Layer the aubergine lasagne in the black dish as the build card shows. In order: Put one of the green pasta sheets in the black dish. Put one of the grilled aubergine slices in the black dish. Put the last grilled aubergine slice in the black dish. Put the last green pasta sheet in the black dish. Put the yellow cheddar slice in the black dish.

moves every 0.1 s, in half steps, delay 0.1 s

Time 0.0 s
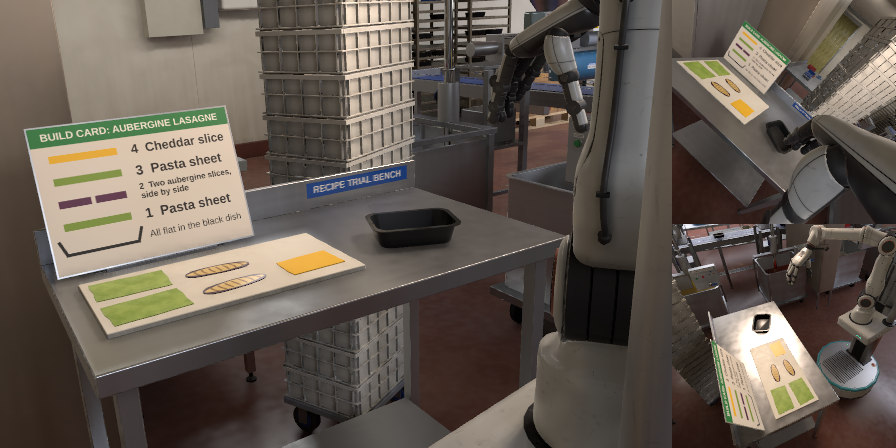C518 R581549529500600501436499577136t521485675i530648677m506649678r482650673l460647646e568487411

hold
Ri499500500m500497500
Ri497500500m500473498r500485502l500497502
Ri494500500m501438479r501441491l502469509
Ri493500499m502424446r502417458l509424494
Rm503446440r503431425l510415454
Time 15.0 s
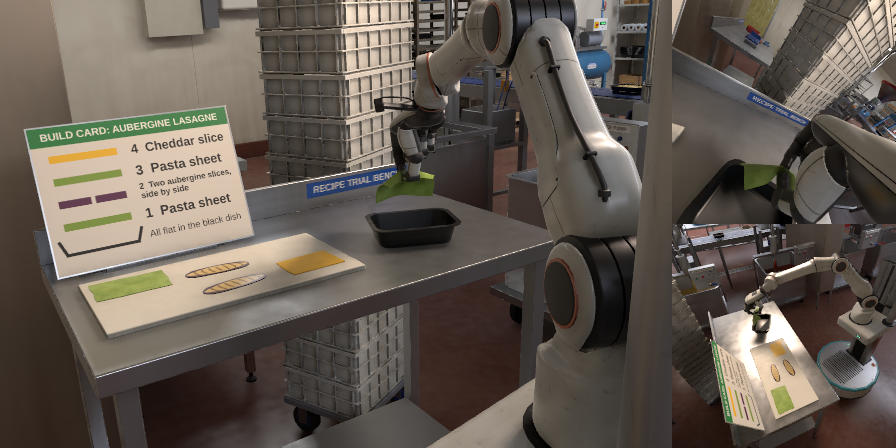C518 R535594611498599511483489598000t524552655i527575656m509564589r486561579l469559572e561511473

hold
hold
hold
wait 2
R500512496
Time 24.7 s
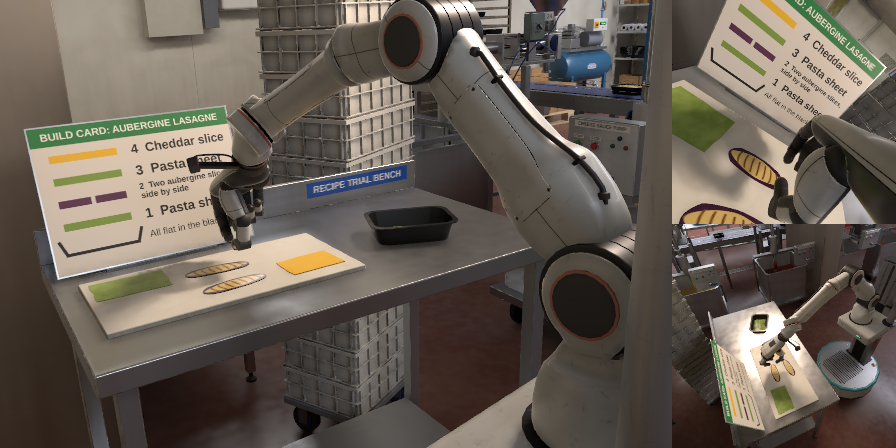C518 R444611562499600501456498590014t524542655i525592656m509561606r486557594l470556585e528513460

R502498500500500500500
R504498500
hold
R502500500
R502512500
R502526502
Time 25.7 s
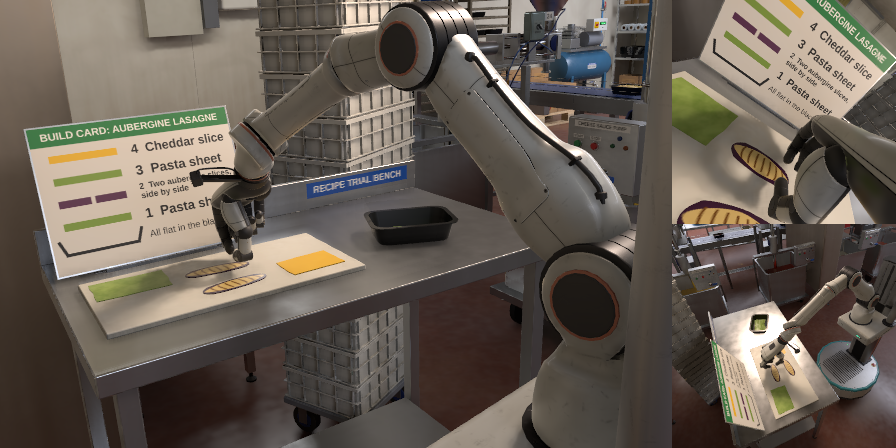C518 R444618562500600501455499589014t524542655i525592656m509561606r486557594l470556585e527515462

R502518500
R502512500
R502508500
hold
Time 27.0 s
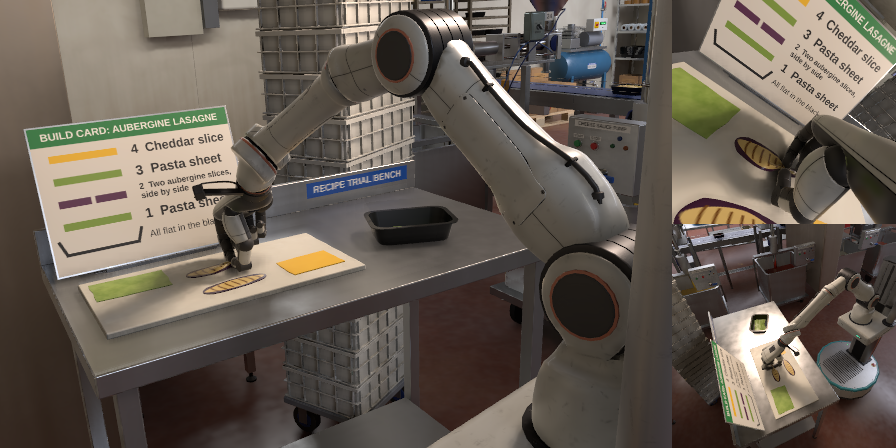C518 R444623563499600501455498589000t526556650i527578652m509561599r486557589l470556580e526517463

Rt501511496i501490496m500500496r500501496l501501497
Rt501511496i502488496m500500496r500501496l500501497
Rt501510496i502490496m500500496r499501496l500501497
Rt501506498i501493498m500500496r499501496l500501497
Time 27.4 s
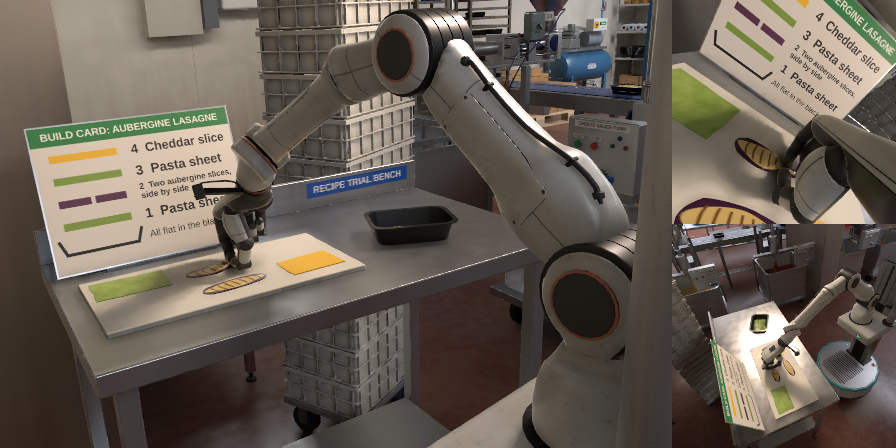C518 R444623563499600502455498589000t525557652i527578654m509561593r486558584l470558576e526517463

Rt501506498i501494498m500501497l500501497
Rt501505499i501495499m500502498r500502497
R504494500i501495499m500502498l500501498
R504486500t500504499r500502499
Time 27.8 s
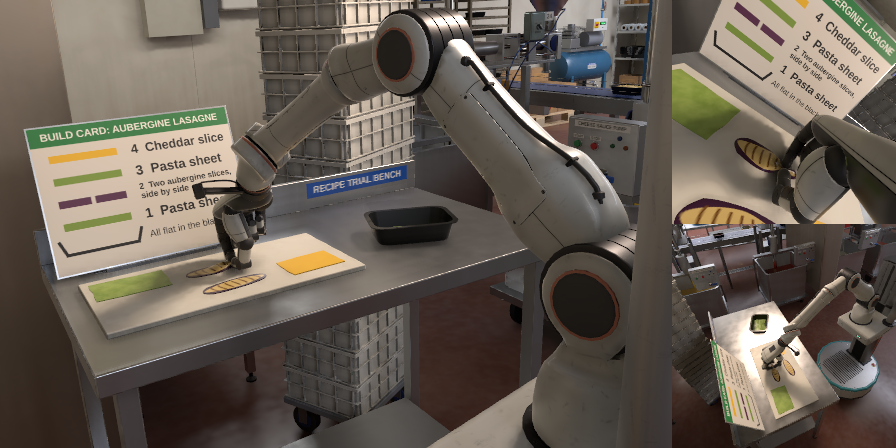C518 R444622563499600502455498589000t525556653i527578655m509563590r486559580l469559573e526517463

R502478500t500505498m500501499r499502499
R502470500
R502468498
R502472498
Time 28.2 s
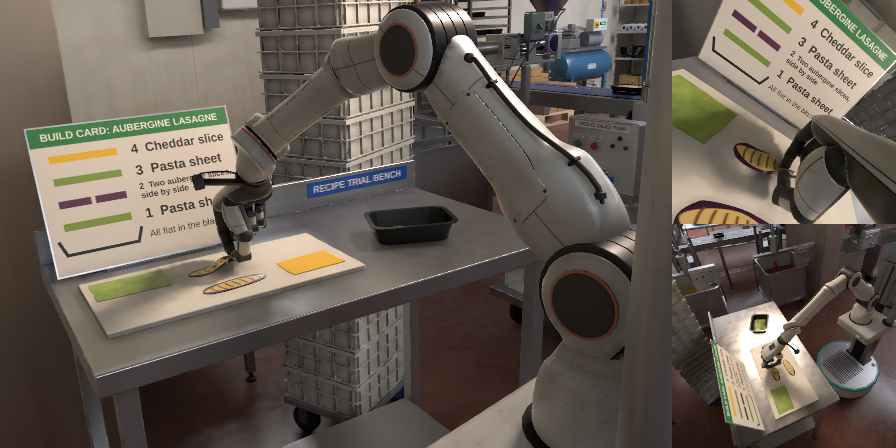C518 R445617563499600502455498589000t525556653i527578655m509564589r485561579l469560572e527515462

R500484500t500505498
R500492500
hold
Ri500495498
hold
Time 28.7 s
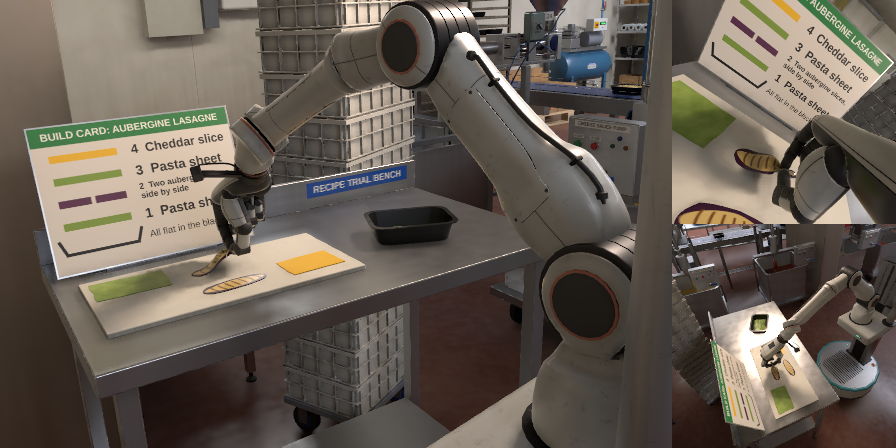C518 R444615563499600501455498589000t525556654i526578656m509564589r485561579l469560572e527514462

hold
R504498500
R504500502
hold
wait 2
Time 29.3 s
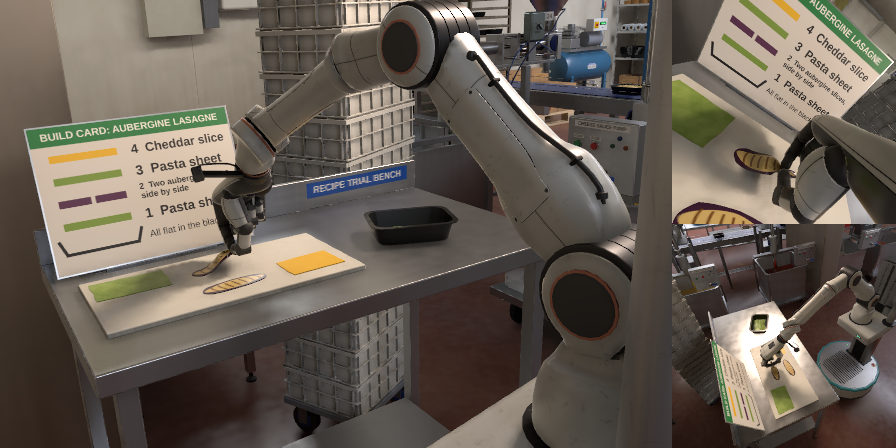C518 R445615563499600501455498589000t524556654i526578656m509564589r485561579l469560572e527514462

R504478500
R508456501
R510430503500502500500
R513416505500504500500
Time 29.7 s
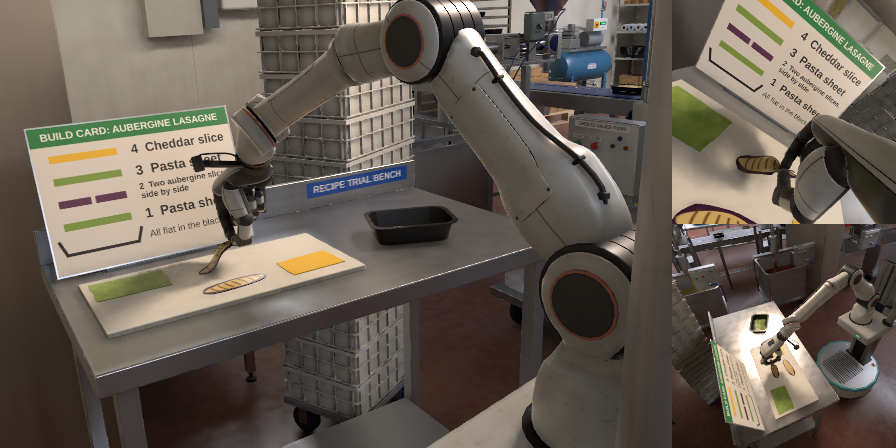C518 R445609563499600502455498589000t524556654i526578656m509564589r485561579l469560572e529513461

R521406512502506500500
R538412518502510500500
R559436528502510500500
R576462538502510500500
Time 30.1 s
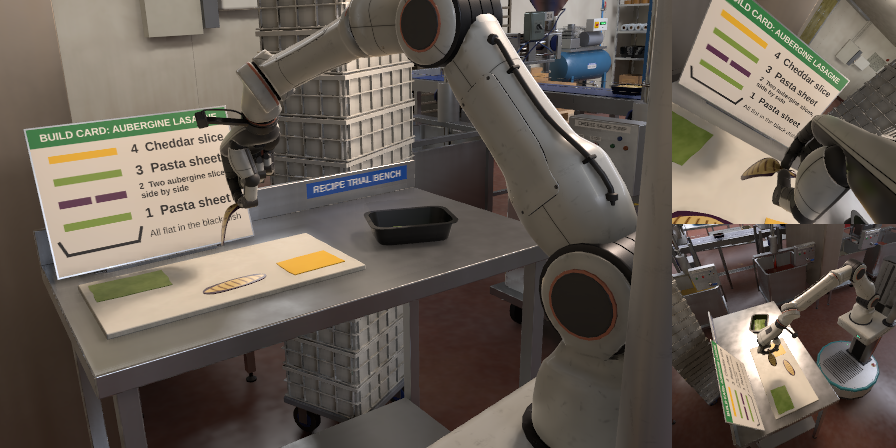C518 R452590567499600503461496592000t524556654i526578656m509564589r485561579l469560572e533508457

R587486545502510500500
R589494547502510502500
R591500547502510500500
R591500547502510500500
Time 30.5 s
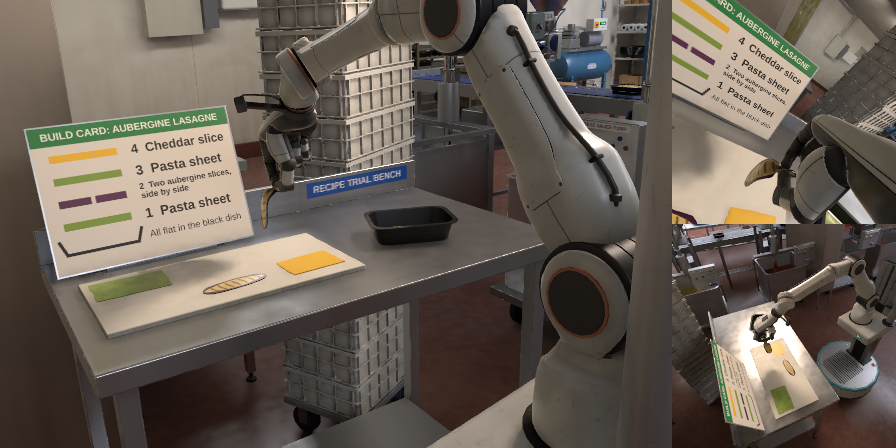C518 R470588577498600505468495594000t524556654i526578656m509564589r485561579l469560572e540505458

R589498545502510500500
R591500545502510500500
R589500545502510500500
R589500545504510500500
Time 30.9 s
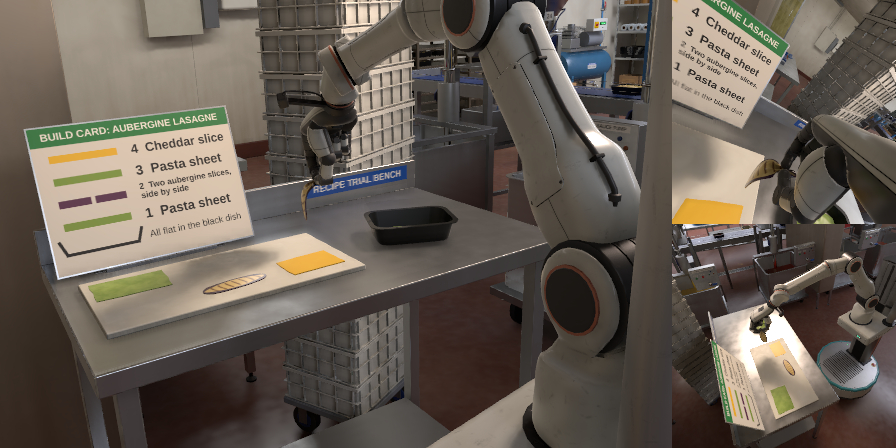C518 R492588588498600506476494597000t524556654i526578656m509564589r485561579l469560572e548504461

R591500547504510500500
R591500545504510500500
R587498545504510500500
R583498541502510500500
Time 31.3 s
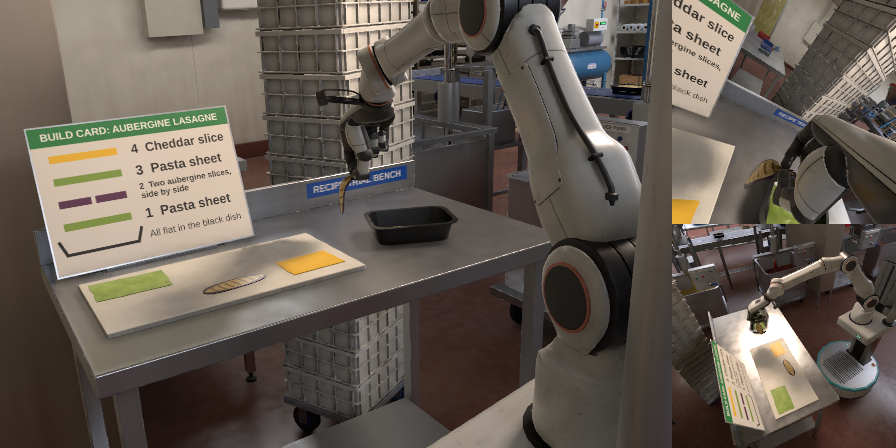C518 R512588599498600508483491598000t524556654i526578656m509564589r485561579l469560572e553506465

R572498535502510500500
R559500528504508500500
R542496520
R530498513502504500500
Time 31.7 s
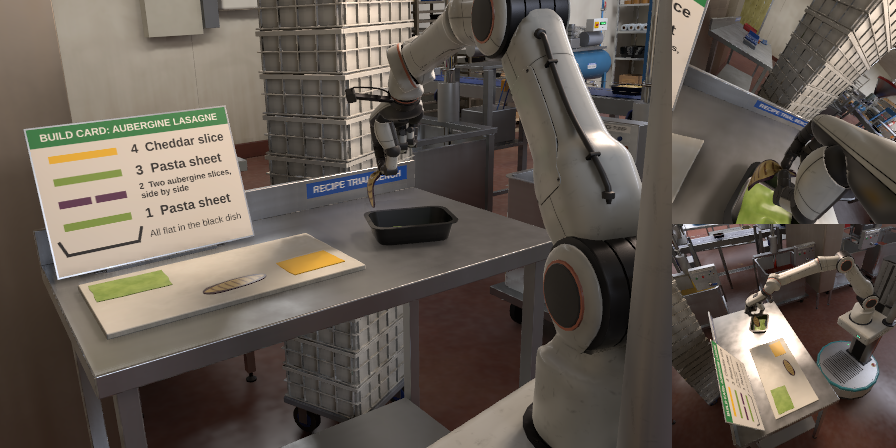C518 R524588605498600510488490599000t524556654i526578656m509564589r485561579l469560572e556507468

R515498506
hold
hold
R500498496
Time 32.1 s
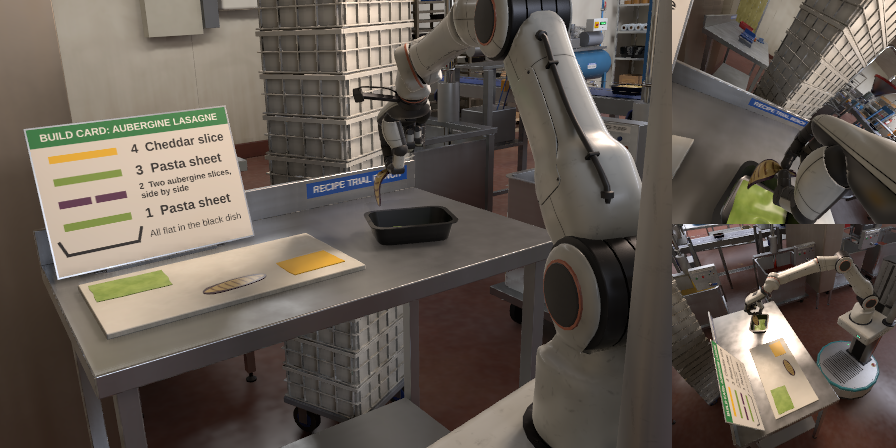C518 R527588607498599510489490599000t524556654i526578656m509564589r485561579l469560572e558508469

hold
hold
hold
hold
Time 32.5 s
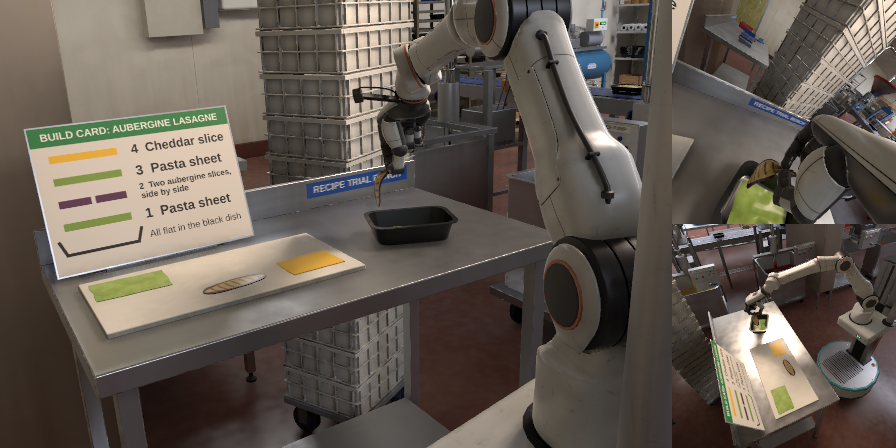C518 R527588607499599510489490599000t524556654i526578656m509564589r485561579l469560572e558508469

hold
hold
hold
hold
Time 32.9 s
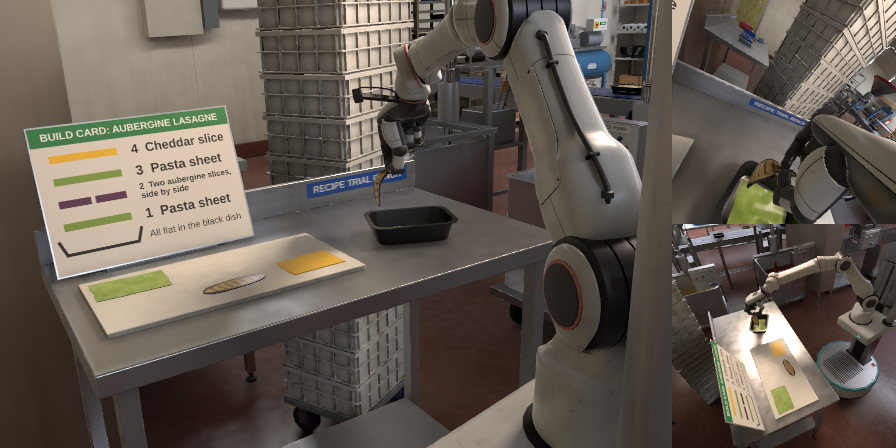C518 R527588607499599510489490599000t524556654i526578656m509564589r485561579l469560572e557508469

hold
hold
hold
hold
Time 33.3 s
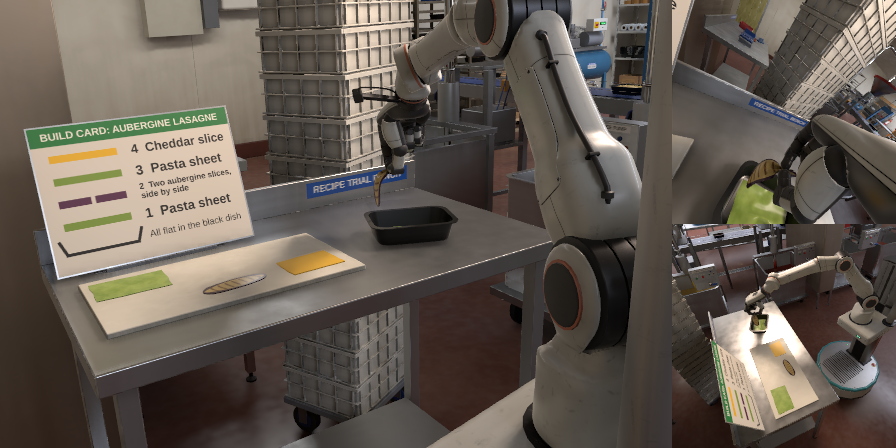C518 R527588607499599510489490599000t524556654i526578656m509564589r485561579l469560572e557508469

hold
hold
hold
hold
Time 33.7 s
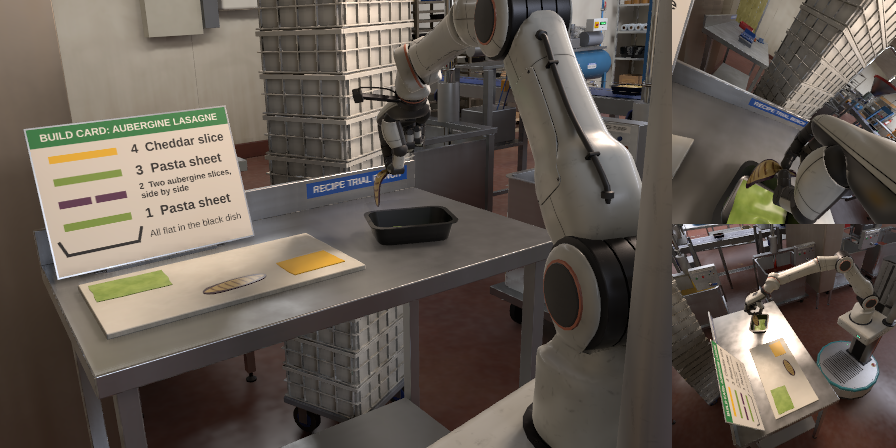C518 R527588607499599510489490599000t524556654i526578656m509564589r485561579l469560572e557508469

hold
hold
hold
hold
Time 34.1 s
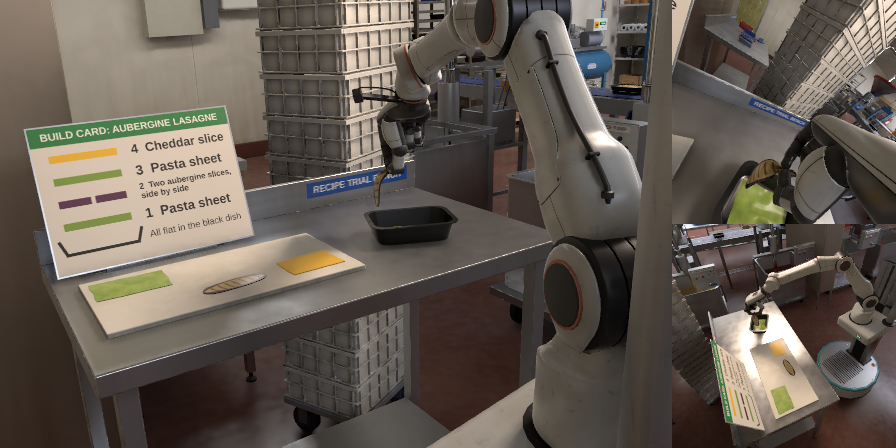C518 R527588607499599510489490599000t524556654i526578656m509564589r485561579l469560572e557508469

hold
hold
hold
hold
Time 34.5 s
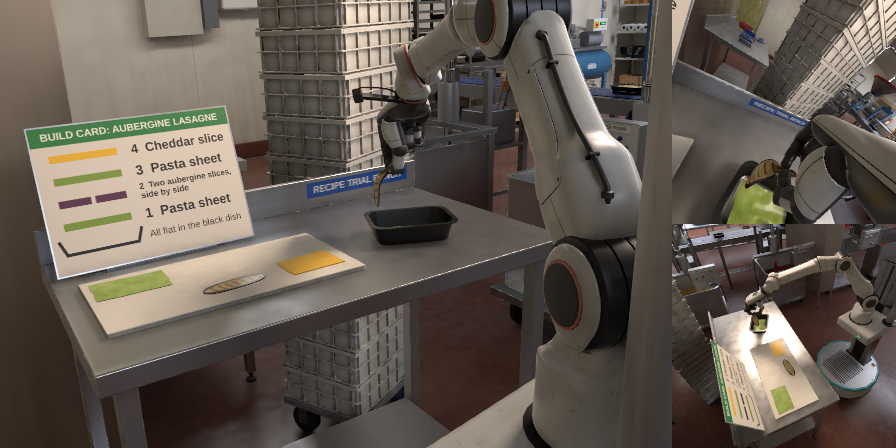C518 R527588607499599510489490599000t524556654i526578656m509564589r485561579l469560572e557508469

R502516504502500500500
R505534508504498500500
R507550511506498501500
R509554511508498501500
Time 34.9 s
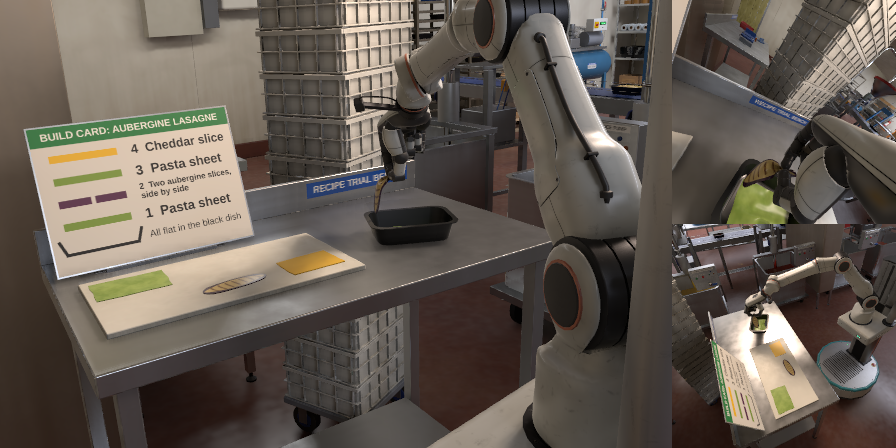C518 R528595609498599512488488599000t524556654i526578656m509564589r485561579l469560572e558509471

R513560507508498501500
R516558502508500501500
R528554499506500501500i501495498
R536548498506498501500
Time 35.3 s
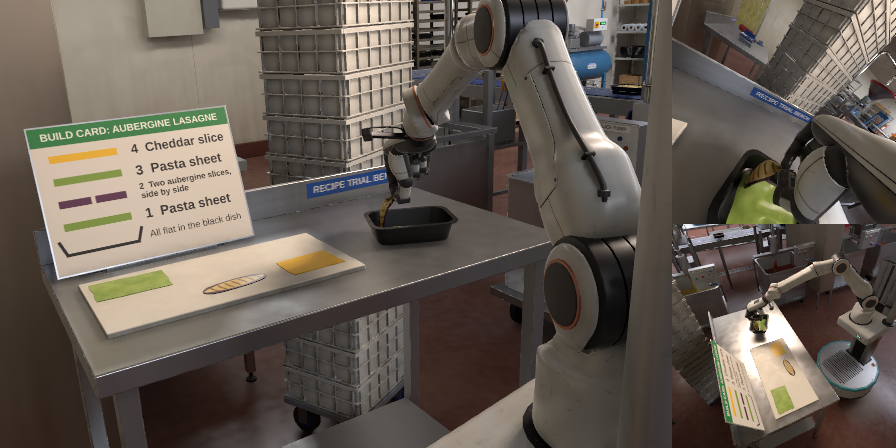C518 R531607611498599517488483598000t524556654i526578656m509564589r485561579l469560572e558511473

R540540498
R538530496502500500500
R532520499
R524512497
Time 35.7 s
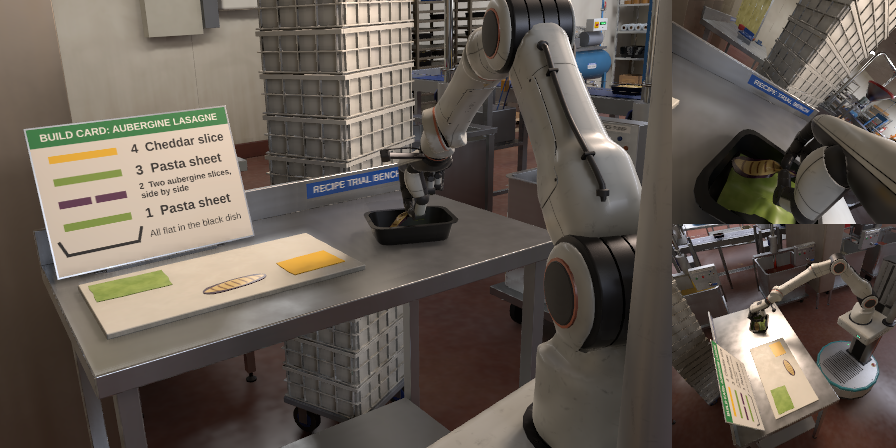C518 R539615611498598519487481597000t524556654i526578656m509564589r485561579l469560572e561513475

hold
R506498497
hold
hold
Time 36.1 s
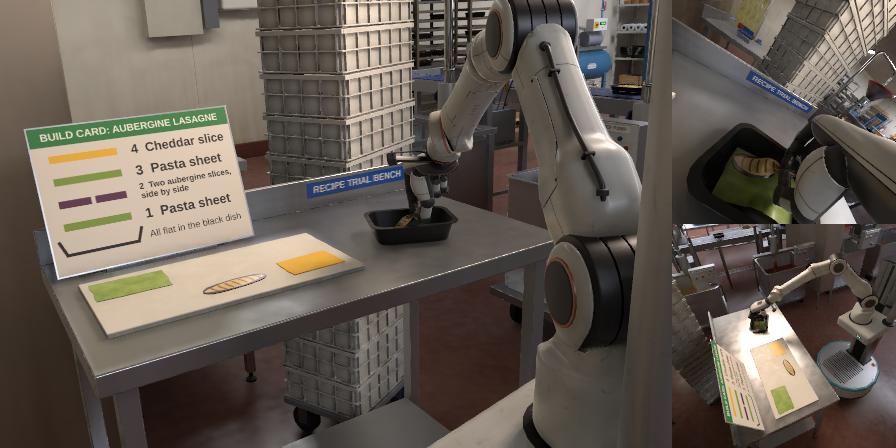C518 R542616611498598519487481597000t524556654i526578656m509564589r485561579l469560572e562513475

R500498498
hold
R498498496
hold
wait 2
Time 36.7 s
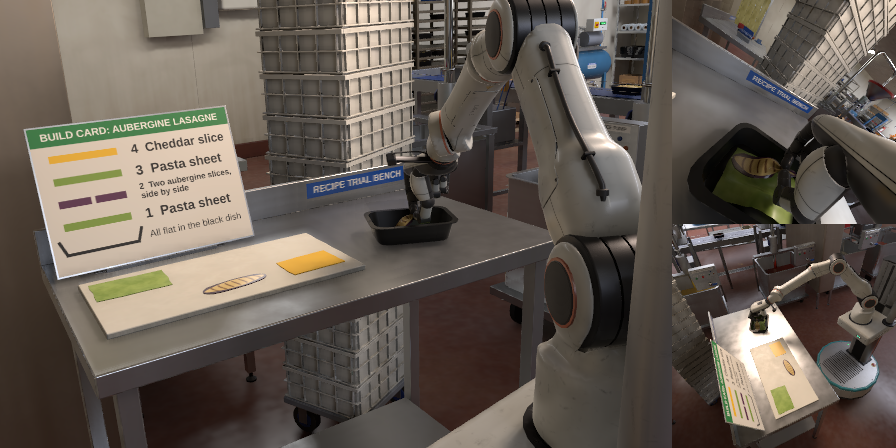C518 R541616611498598519487481597000t524556654i526578656m509564589r485561579l469560572e562513475

R500496498t501503498i500497498m500500501r500500501l501499501
R500494498t501497500i500504500m500498507r501497504l502497504
R500492498t501489501i499511500m500497509r500499507l501497506
R500490498t500487502i498513501m499499509r500498508l501497511
R500478498t500490501m499500509
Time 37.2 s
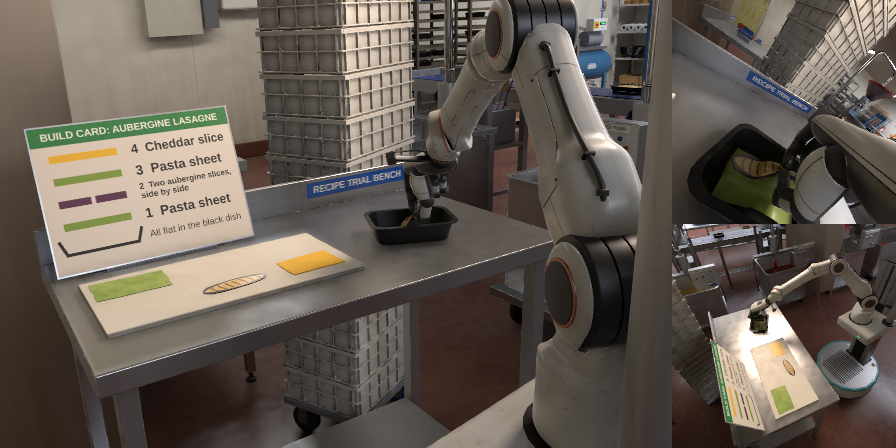C518 R541616611498598519487481597000t525552654i526582656m509562595r486559584l470557576e562513475

R497464494m500500508r500500503
R484454484500498500500m500500503r500500503
R465454472498494498500m500501502r500500503
R443466454496490498500r500500503
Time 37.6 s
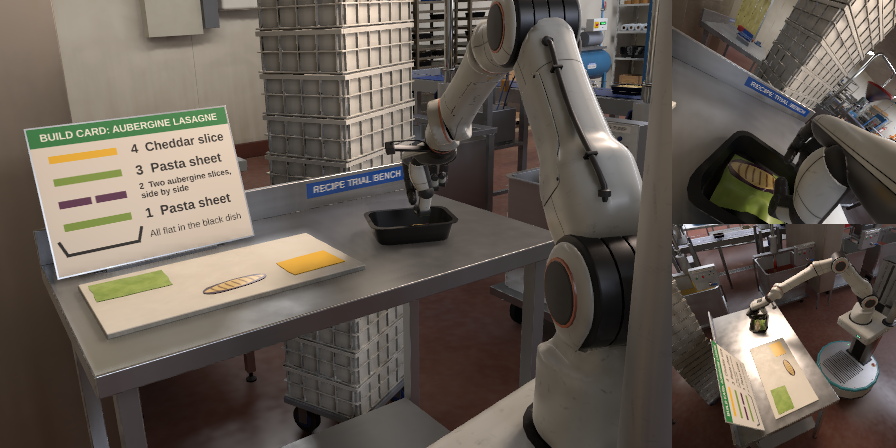C518 R539608609497598519486481597013t525542655i524592657m509561604r486558591l470555584e561509471

R425482440494488499500r500499502
R417490434494486499500m500500501r500499502
R417494434496486498500
R416498432494486499500
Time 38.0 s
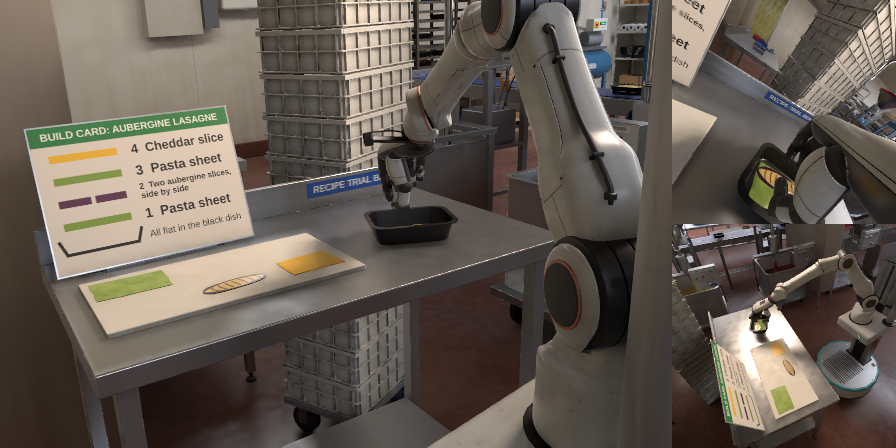C518 R525605598497599516478484596014t525542655i524592657m509562605r486557593l470555584e558505465

R416500432494486499500
R414502433494486499500
R417506434494486499500
R417508434494486499500
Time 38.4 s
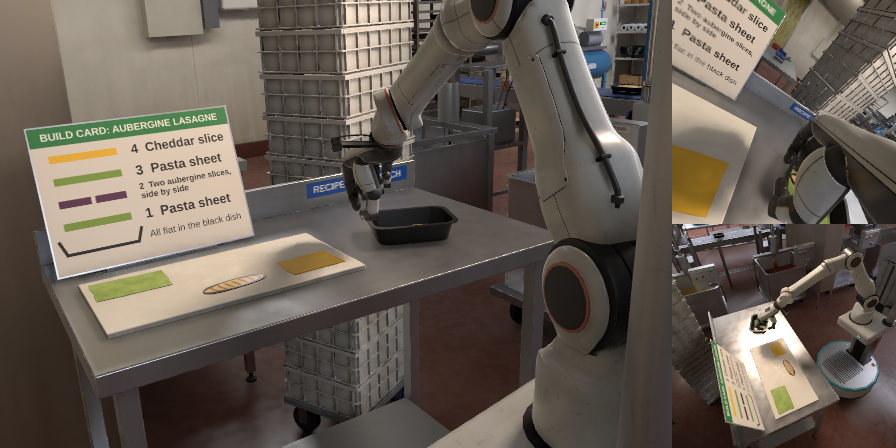C518 R506605584498599513468487594013t525542655i524592657m509562605r486557594l470555584e554501458

R417508434494486499500
R417508434494486501500
R419510434494486501500
R419508434494486499500
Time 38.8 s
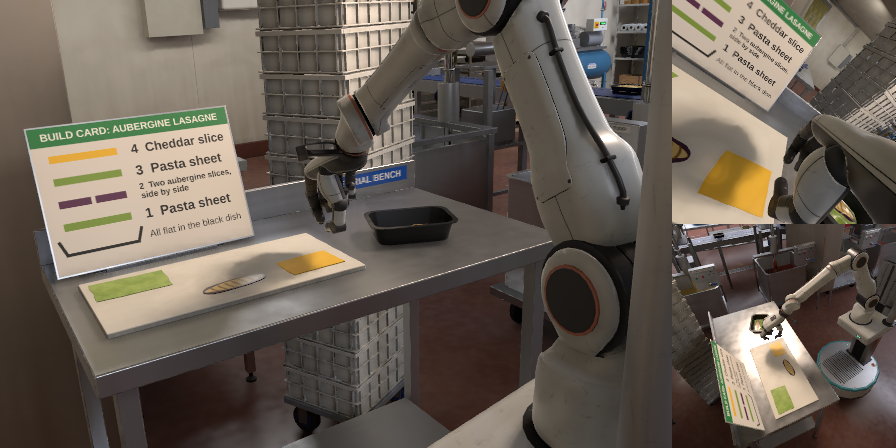C518 R486607568498600508457492590013t525542655i524592657m509562605r486557594l470555584e548499453

R417508434494486499500
R419508434494488501500
R423510438494488501500
R432508445494488501500
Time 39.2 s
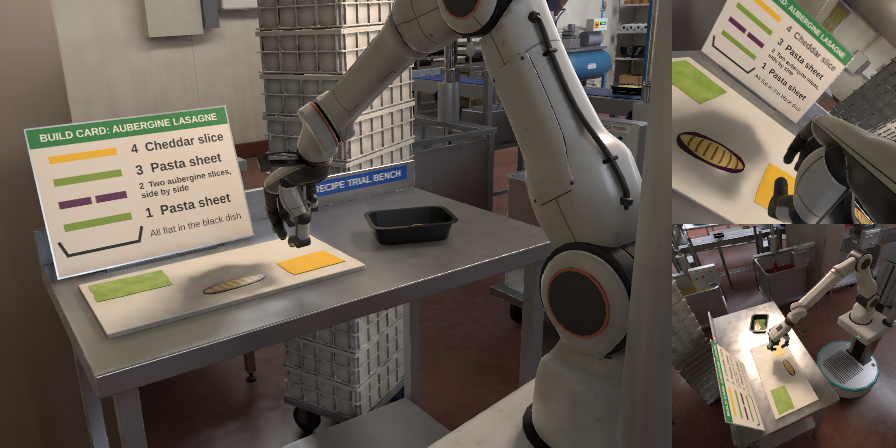C518 R468609554499600505449495586013t525542655i524592657m509562605r486557594l470555584e542500450

R443506454496490500500
R458502468498494500500
R471500477498496500500
R487500487
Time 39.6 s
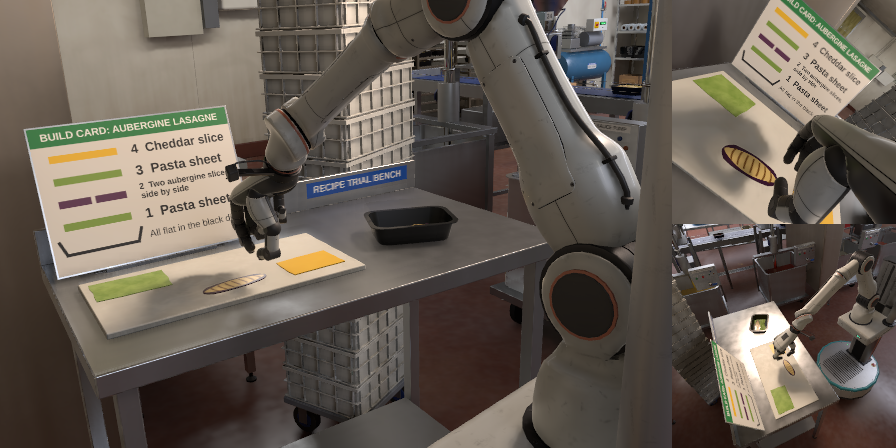C518 R456611545500600503443498582013t525542655i524592657m509562605r486557594l470555584e539501449

R497500494498498502500
hold
hold
hold
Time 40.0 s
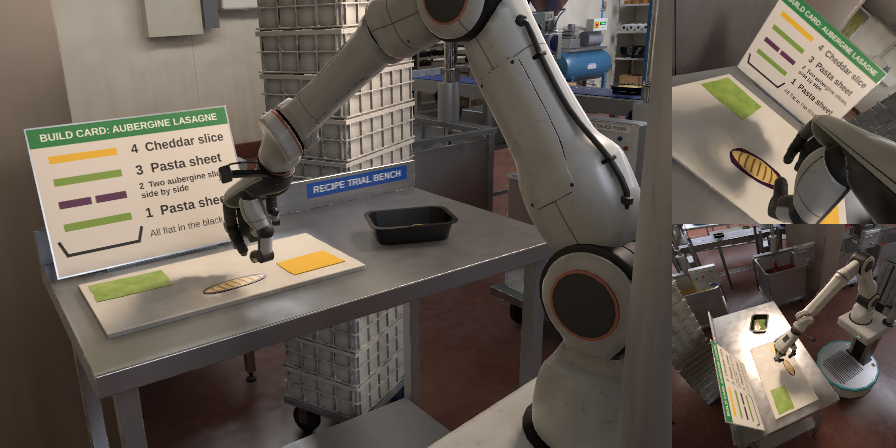C518 R455611544499600502442498582013t525542655i524592657m509562605r486557594l470555584e538501449

hold
R504498500
R506498501
hold
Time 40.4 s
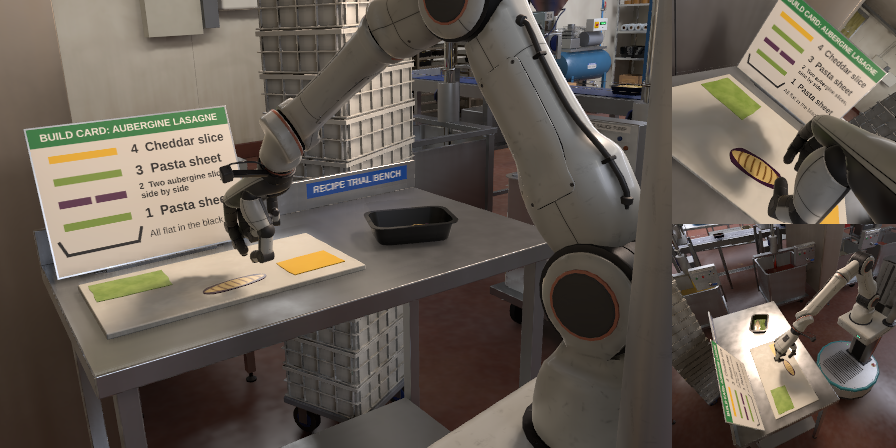C518 R455611544499600502442498582013t525542655i524592657m509562605r486557594l470555584e539501449

R502496500
hold
hold
R502512500
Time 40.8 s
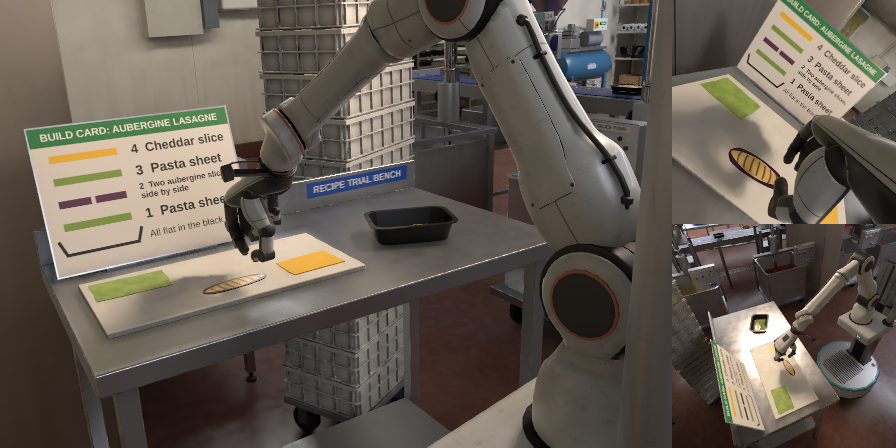C518 R455611544499600502442498582013t525542655i524592657m509562605r486557594l470555584e539501449

R502528502
R502536502
R500536502
R500530500
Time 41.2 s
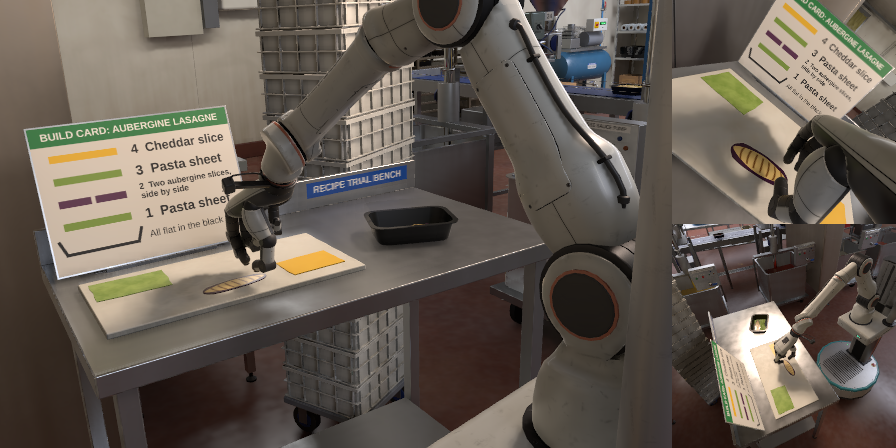C518 R455617544499600501442498582013t525542655i524592657m509562605r486557594l470555584e537502451

R502524500
R502516500
R502512502
R502508500
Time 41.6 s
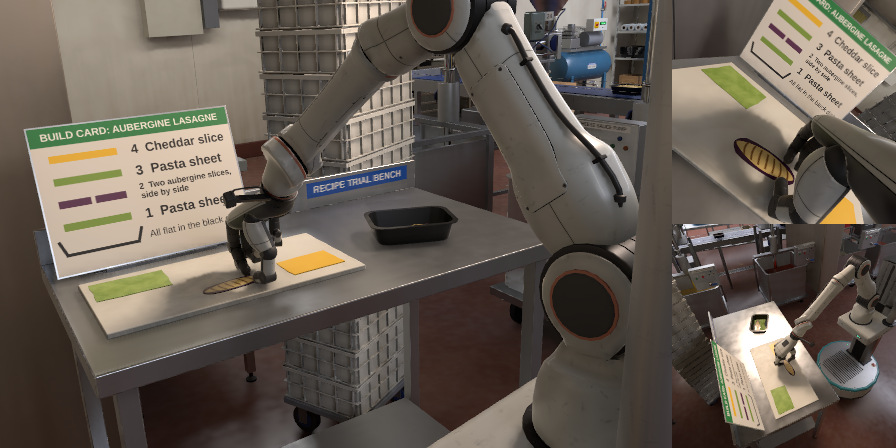C518 R455622545499600502442498582013t525542654i524591656m509562605r486557594l470555584e535504453

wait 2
Rt500505500i501495500
Rt500510500i501490500
Rt500506498i501494498m500500498r500500498l500501499
Rt501512495i502489494m500499495r500500496l501500496
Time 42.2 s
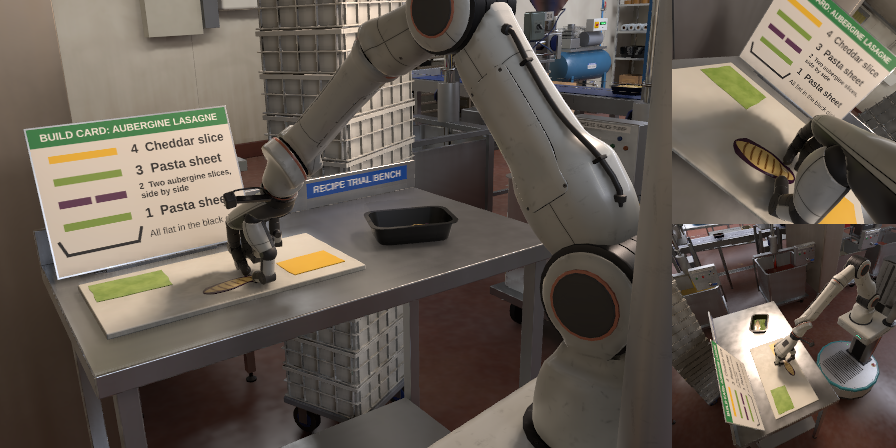C518 R455622545499600502442498582007t525546654i525587656m509562605r486557594l470555584e535504453

Rt502516493i503485492r500500496l501501496
Rm500500495r500500496l501501496
Rt501511496i501490496m500500495r500500496l501501496
Rt501511496i501489496r500500496
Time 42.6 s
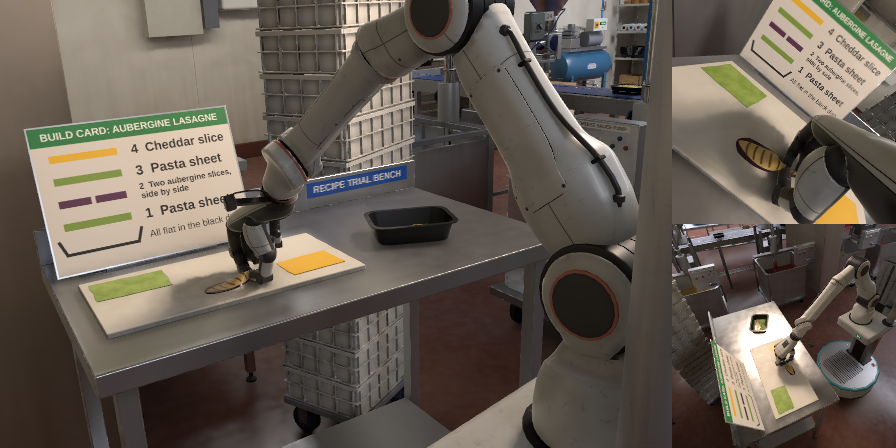C518 R455623545499600502442498582000t525556651i527578652m509561599r486557589l470556580e535504453

Rt501510497i502490497m500500496r500501496l500501497
Rt501508497i501492497m500500496r500501496l500501497
Rt501506498i501494498m500500496r499501496l500501497
Rt500504499i500496499m500501496r499501496l500501497
